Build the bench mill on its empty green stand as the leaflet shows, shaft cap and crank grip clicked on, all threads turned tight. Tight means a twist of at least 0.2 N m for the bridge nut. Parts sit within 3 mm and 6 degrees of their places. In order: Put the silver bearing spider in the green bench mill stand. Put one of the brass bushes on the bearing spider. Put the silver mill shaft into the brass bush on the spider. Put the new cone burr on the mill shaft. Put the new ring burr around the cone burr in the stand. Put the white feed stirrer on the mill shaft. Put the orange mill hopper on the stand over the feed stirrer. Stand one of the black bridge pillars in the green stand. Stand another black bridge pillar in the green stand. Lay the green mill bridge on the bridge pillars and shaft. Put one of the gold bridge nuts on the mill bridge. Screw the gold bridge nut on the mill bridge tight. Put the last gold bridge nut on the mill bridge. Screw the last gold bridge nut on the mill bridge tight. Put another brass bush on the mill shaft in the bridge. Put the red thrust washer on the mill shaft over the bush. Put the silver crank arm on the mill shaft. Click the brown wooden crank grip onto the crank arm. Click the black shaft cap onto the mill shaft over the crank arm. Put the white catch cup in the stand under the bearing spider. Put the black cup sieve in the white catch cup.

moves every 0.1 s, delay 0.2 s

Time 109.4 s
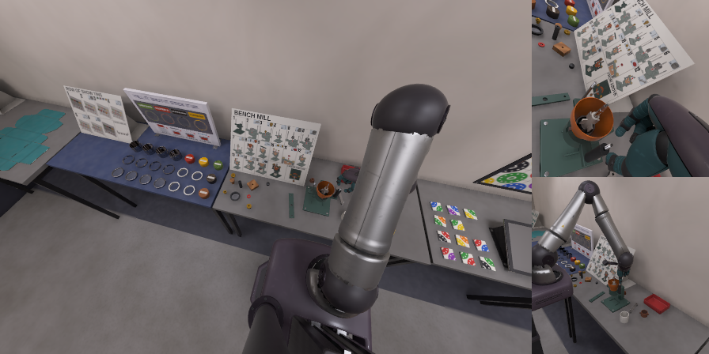C559 R587672341494600505441492580014t515527625i515567626m507543574r490540566l478539559e561551309

R472474505
R456474508499501500500
R443482511
R435492513e463484480
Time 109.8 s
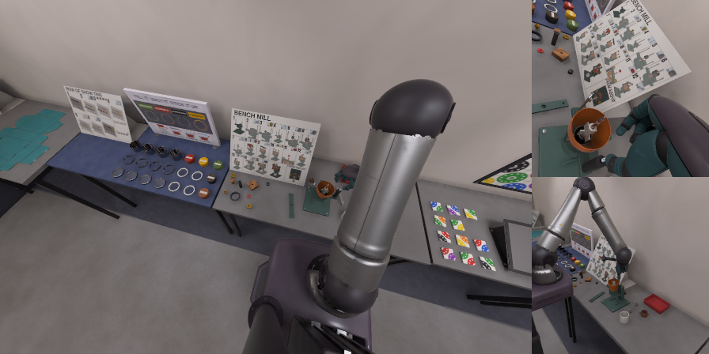C559 R579666343495600505441493581016t515525625i515568626m507543574r490540566l478539559e554544303

R433501513500501499500e466490486
R432507514500502499500
R432512513
R433515513500502500500
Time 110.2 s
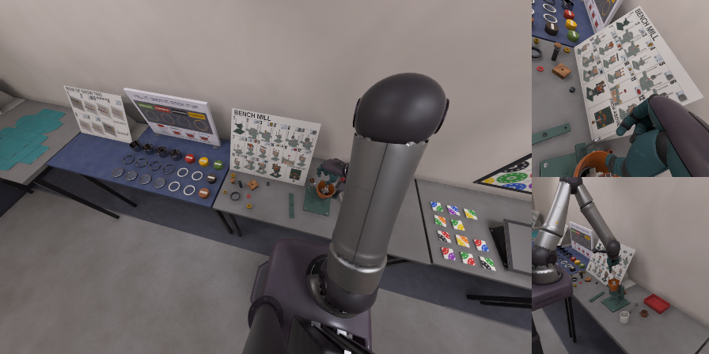C559 R561664347495600505442493581016t515525625i515568626m507543574r490540566l478539559e546541298

R434518514
R434520514500501500500
R434522514500501499500e465514510
R435522514500502499500e461517510
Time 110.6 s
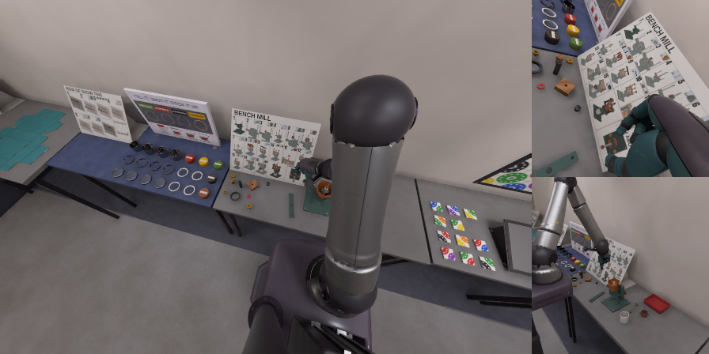C559 R539670353496600504444494582016t515525625i515568626m507543574r490540566l478539559e537541298

R436524514e459520511
R436525514500502500500e458523511
R437526514e457526510
R437527515500501500500e456528508
